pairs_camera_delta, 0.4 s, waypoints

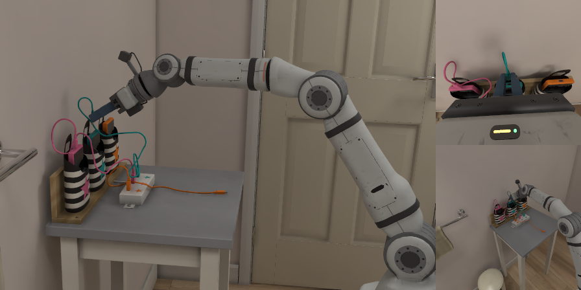R -304 -73 1472, -85 47 22, 9 -28 95, 11. Base. Camera 1409, 3 -96 -28

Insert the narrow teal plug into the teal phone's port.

position x=+0 y=+4 z=+1 rotation rx=+0.1 ry=-0.1 rz=+0.1 grip=-11 | base forward=+0 left=+0 turn_left=+0.0
